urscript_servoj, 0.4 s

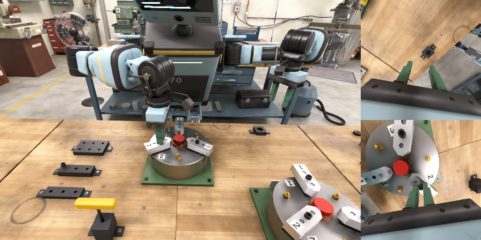R joints 129 21 -92 81 99 -93 158, 566 -93 125, 1 0 -100, 99 -14 1, 12. L joints 134 71 -84 120 -76 105 -13, 410 345 171, 0 0 -100, -90 -44 0, 44. Torso joints 376. Base. Camera 1016 -59 480, -84 5 -54, 5 100 2
servoj([2.2558, 0.3683, -1.6026, 1.4165, 1.7215, -1.6220, 2.7569]) # right
rq_move(227) # right
servoj([2.3347, 1.2379, -1.4644, 2.0938, -1.3235, 1.8246, -0.2211]) # left
rq_move(154) # left
set_torso([0.376])
set_base([0.000, 0.000, 0.0000])

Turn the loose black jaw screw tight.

servoj([2.2534, 0.3671, -1.6025, 1.4150, 1.7249, -1.6242, 2.7575]) # right
rq_move(192) # right
set_base([0.000, 0.000, -0.0001])
